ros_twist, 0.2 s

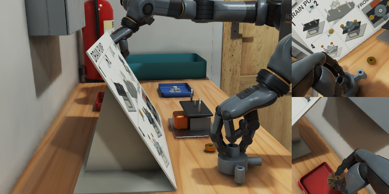R 749 -76 134, -1 0 -100, 99 17 -1, 2, tips 16 33 123, 24 57 125, 6 44 64, -14 42 57. L 567 458 56, 1 -1 -100, -99 13 -1, 18, tips 17 -30 123, 25 -65 124, 6 -64 124, -14 -43 56. Camera 858 1059 341, -18 -95 -27, -98 19 -2

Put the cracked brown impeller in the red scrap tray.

right_twist: {linear: {x: 0.031, y: -0.025, z: -0.136}, angular: {x: -0.01, y: 0.04, z: -0.14}}
right_gripper: {position: 0.000}
right_thumb: {thumb_x: 0.000, thumb_y: 0.000, thumb_z: 0.000}
right_index: {index_x: 0.000, index_y: 0.000, index_z: 0.000}
right_middle: {middle_x: 0.000, middle_y: 0.000, middle_z: 0.000}
right_ring: {ring_x: 0.000, ring_y: 0.000, ring_z: 0.000}
left_twist: {linear: {x: 0.000, y: 0.000, z: 0.000}, angular: {x: 0.00, y: 0.00, z: 0.00}}
left_gripper: {position: 0.003}
left_thumb: {thumb_x: 0.000, thumb_y: 0.000, thumb_z: 0.000}
left_index: {index_x: 0.000, index_y: 0.000, index_z: 0.000}
left_middle: {middle_x: 0.000, middle_y: 0.000, middle_z: 0.000}
left_ring: {ring_x: 0.000, ring_y: 0.000, ring_z: 0.000}
